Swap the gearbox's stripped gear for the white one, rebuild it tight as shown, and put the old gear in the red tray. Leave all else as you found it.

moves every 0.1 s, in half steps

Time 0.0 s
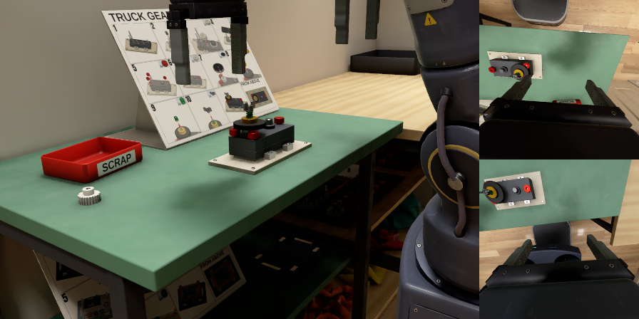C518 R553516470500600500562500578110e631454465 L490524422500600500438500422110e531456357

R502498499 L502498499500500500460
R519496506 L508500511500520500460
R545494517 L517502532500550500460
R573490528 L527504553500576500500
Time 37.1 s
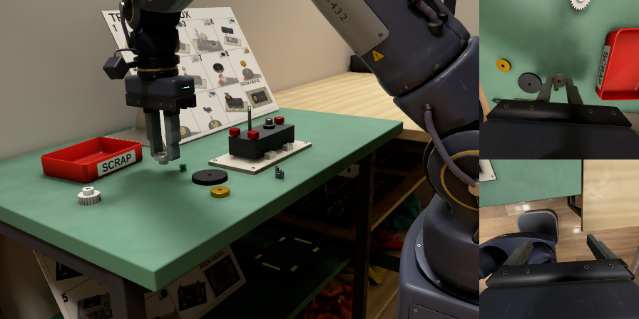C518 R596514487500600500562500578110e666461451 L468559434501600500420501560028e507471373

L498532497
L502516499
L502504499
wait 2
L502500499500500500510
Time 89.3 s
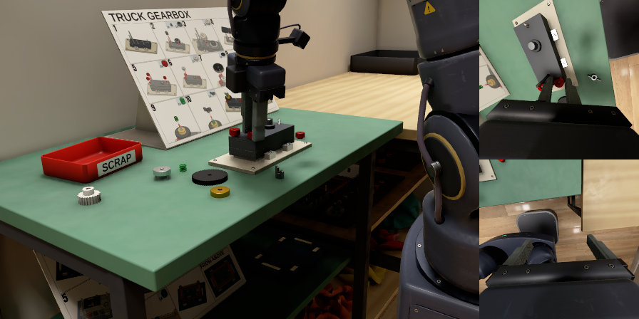C518 R596514487500600500562500578110e666461451 L505552445496598520534520408024e538454373

L502498499495620524500
L500498500495616524500
L500500497496620525500
L502498499495620524500
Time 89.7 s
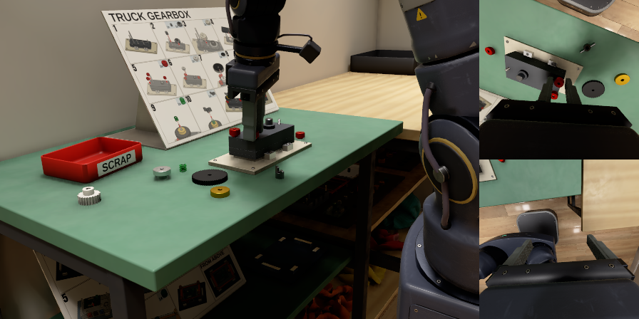C518 R596514487500600500562500578110e666461451 L505552445496598521449516415024e533455370

L500498497493618525500
L502500499495616524500
L502500499496618525500
L500500497496620525500
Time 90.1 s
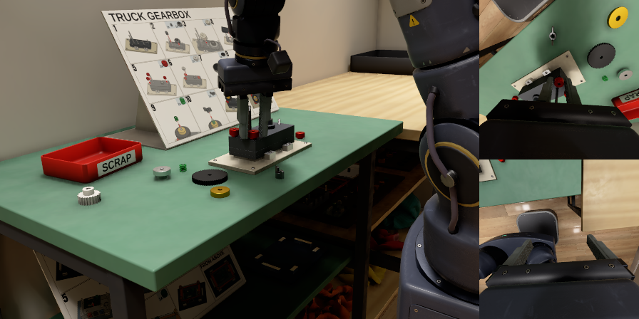C518 R596514487500600500562500578110e666461451 L505552445496598520402500482024e529457368

L500498497496618525500
L502498499493620525500
L502498499493616525500
L502500499495616524500
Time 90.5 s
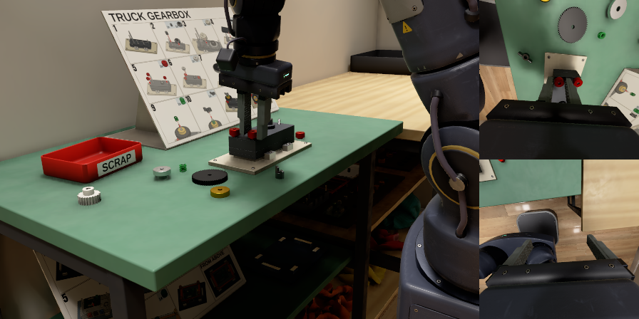C518 R596514487500600500562500578110e666461451 L505552445496598520425484564024e525458366

L500500497495616524500
L502500499496616525500
L500498500496618525500
L500498497495618524500
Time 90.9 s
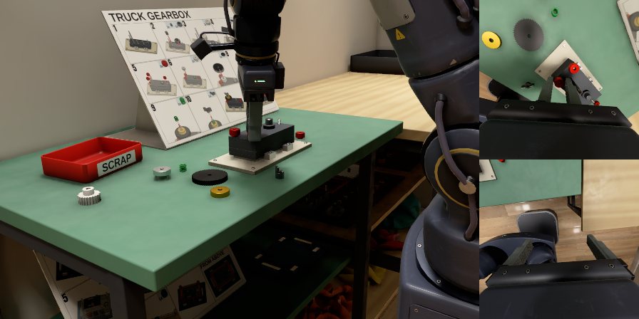C518 R596514487500600500562500578110e666461451 L505552445496598520503480598024e521460364

L500498497495616524500
L502500499496618525500
L502500499495610524500
L502498499498570514500
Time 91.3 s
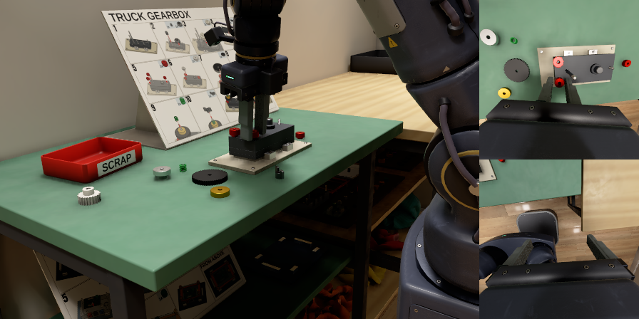C518 R596514487500600500562500578110e666461451 L505552445496598520575490566024e517463362

L500498500499526506500
L502498499
hold
L500498497500498500490
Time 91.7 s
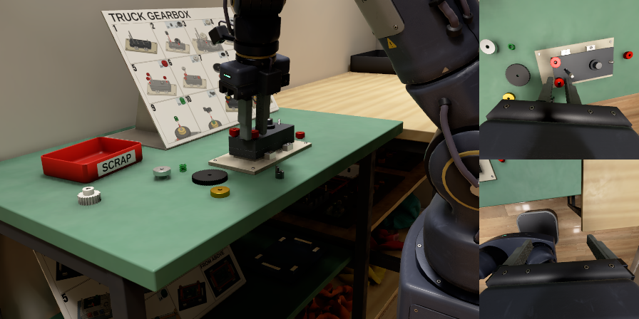C518 R596514487500600500562500578110e666461451 L505552445496598520578491562024e517463362

L500498497502496499500
L502498499500492497500
L502500499500482497500
L502500499502466493500
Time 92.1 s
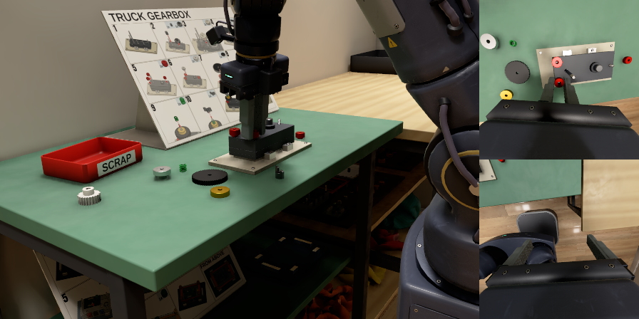C518 R596514487500600500562500578110e666461451 L505552445495598520572489569019e517463362

L502500499504434485500
L502500499505400476493
L502500499507384475500
L502500499507382475500
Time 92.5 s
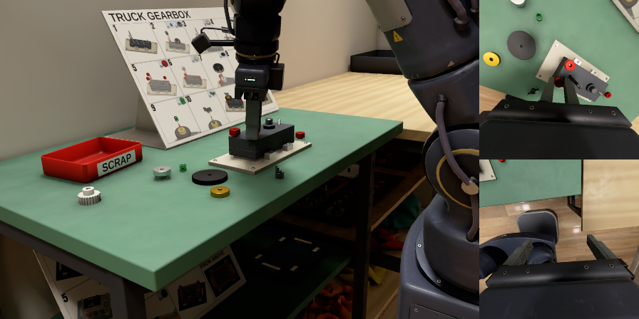C518 R596514487500600500562500578110e666461451 L505552445495598520508481598019e520461364

L502500499508382474500
L502500499508380474500
L502500499508382477500
L502500499507380475500
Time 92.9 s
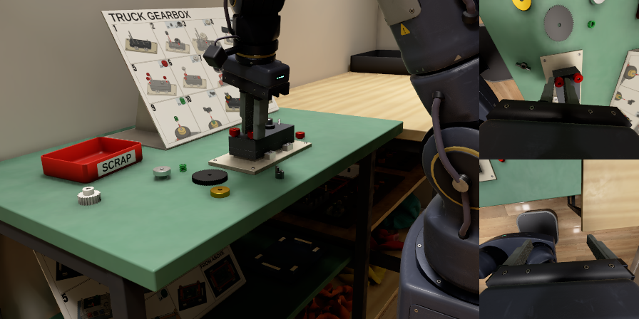C518 R596514487500600500562500578110e666461451 L505552445496598520436482574019e524459365

L502500499507382475500
L502500499505382476504
L502502499505382476500
L502502499505380476500
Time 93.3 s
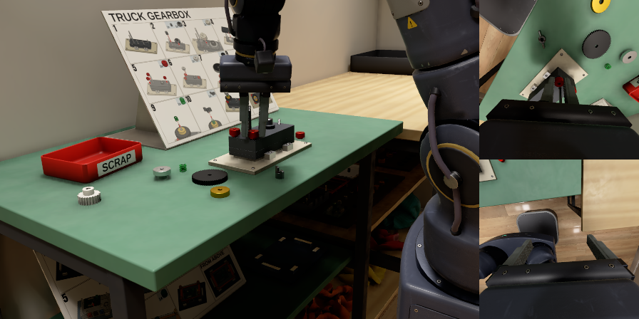C518 R596514487500600500562500578110e666461451 L505552445496598520401499487018e528457367

L502502499507382475500
L500500500505384474500
L500500500505382474500
L500500500507382475500
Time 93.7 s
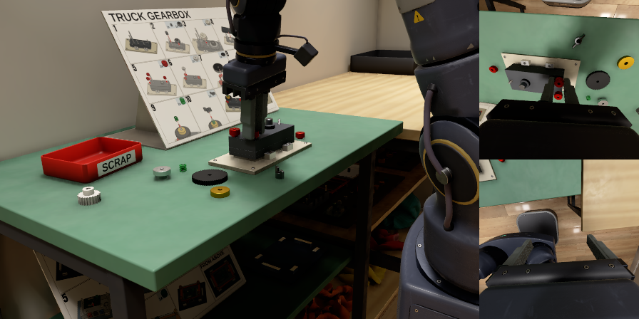C518 R596514487500600500562500578110e666461451 L505552445495598519446514417018e532456369

L500500500508382474500
L500500500508382474500
L502500499507382475500
L502500499508382477500e526492515
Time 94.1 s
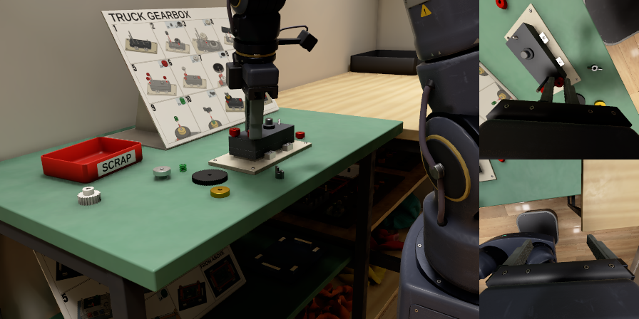C518 R596514487500600500562500578110e666461451 L505552445496598519531519407019e536455372

L500502500508382477500
L502502499507382475500
L502502499507380475500
L500502497506388478500
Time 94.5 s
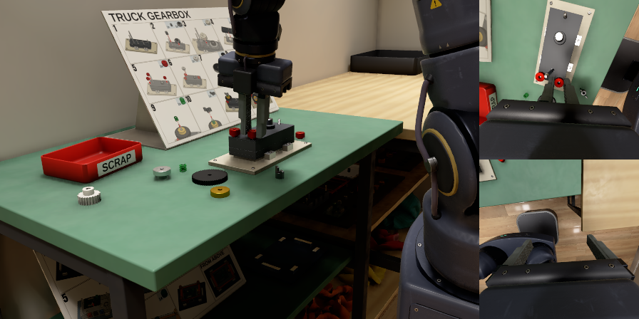C518 R596514487500600500562500578110e666461451 L505551445496598520593511465018e541453375

L500502497505428486500
hold
L502502499500496500500
hold
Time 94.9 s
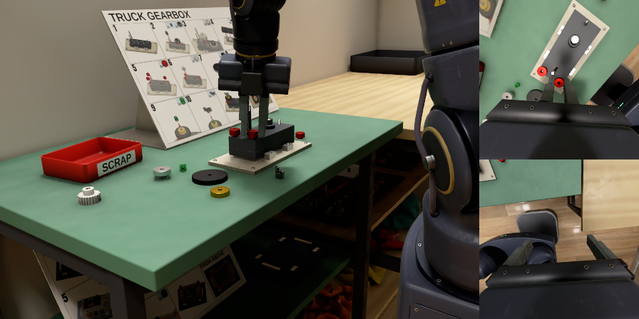C518 R596514487500600500562500578110e666461451 L505552445496598521599507486018e543453376

hold
L502498499500500500500
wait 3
L502498499500500500500
hold
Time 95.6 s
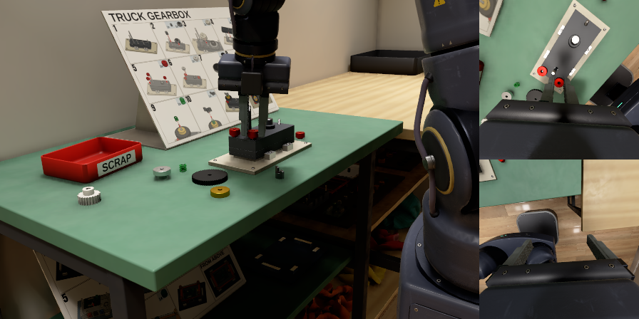C518 R596514487500600500562500578110e666461451 L505552445497598520599506486018e543453376

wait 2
L502498499501502502510
L502500499501506502506
L500502497500512503500
L500502497499520506500
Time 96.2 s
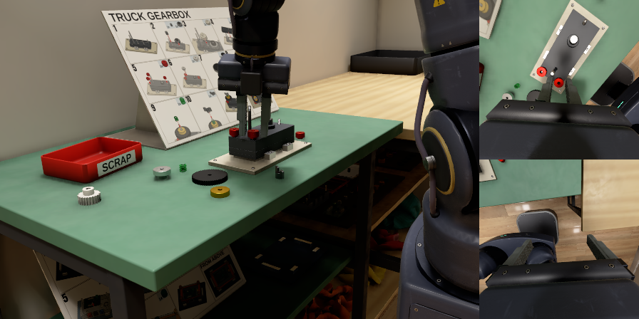C518 R596514487500600500562500578110e666461451 L505552445497598520598507482028e543453376

L500500497499534508500
L502498499498566514500
L499498498495598521500
L499498498496614525500
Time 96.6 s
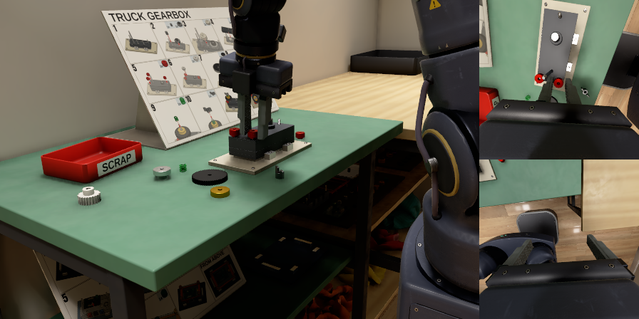C518 R596514487500600500562500578110e666461451 L505552445496598520578515440024e540454375

L500498497496616525500
L502500499495620524500
L502500499493620525500
L502498499495620524500
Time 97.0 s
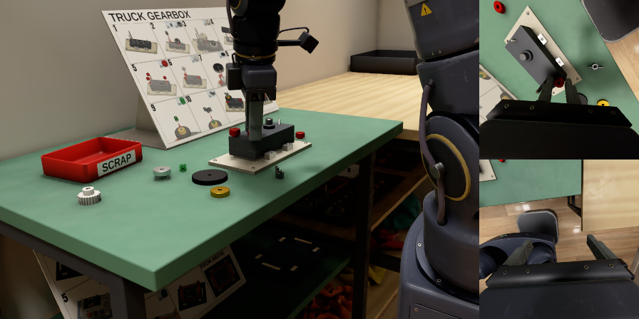C518 R596514487500600500562500578110e666461451 L505552445496598520504520402024e535455372

L500498497495620524500
L500498497495616524500
L502500499496618525500
L502500499496620525500
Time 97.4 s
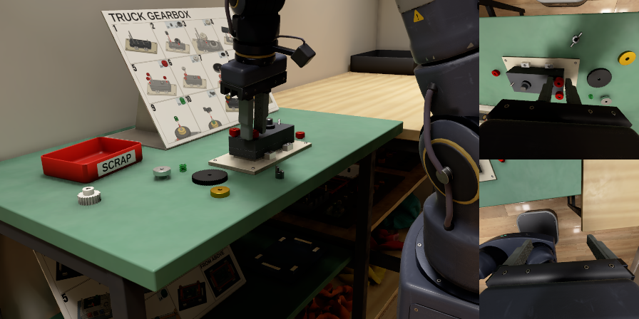C518 R596514487500600500562500578110e666461451 L505552445496598520424510435024e531456369

L502498499495616524500
L500498497493616525500
L500500497496618525500
L502500499496620525500
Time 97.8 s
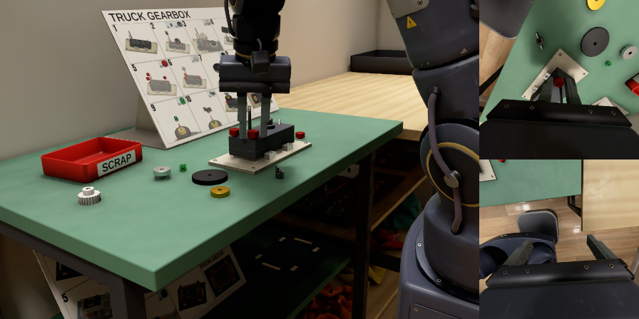C518 R596514487500600500562500578110e666461451 L505552445496598520401493515024e527457367

L502498499496618525500
L500498500493618525500
L500500497493618525500
L502500499495616524500
